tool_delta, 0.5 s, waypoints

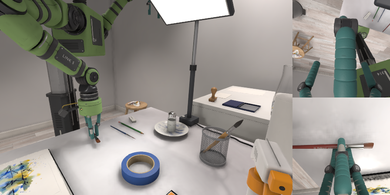R -209 309 556, 0 100 0, 89 0 -45, 14. L 68 -188 916, 0 100 0, -4 0 -100, 102. Camera 336, 0 27 96, 100 0 0

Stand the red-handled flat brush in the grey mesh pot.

R501500457500500500486 L500499500
